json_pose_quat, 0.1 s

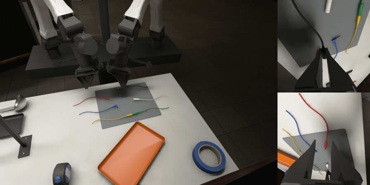R 355 -137 77, 30 23 -92, -89 40 -19, 30. L 390 24 72, 33 -34 -88, 94 5 33, 9. Camera 934 -78 595, -67 22 -71, 26 96 5
{"right": {"position": [0.355, -0.137, 0.077], "rotation": [0.194, -0.547, 0.815, 0.011], "gripper": 0.030}, "left": {"position": [0.390, 0.024, 0.072], "rotation": [0.245, 0.691, 0.680, -0.003], "gripper": 0.009}}

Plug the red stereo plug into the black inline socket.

{"right": {"position": [0.359, -0.126, 0.071], "rotation": [0.194, -0.548, 0.814, 0.011]}, "left": {"position": [0.377, 0.034, 0.094], "rotation": [0.295, 0.709, 0.640, 0.025], "gripper": 0.000}}
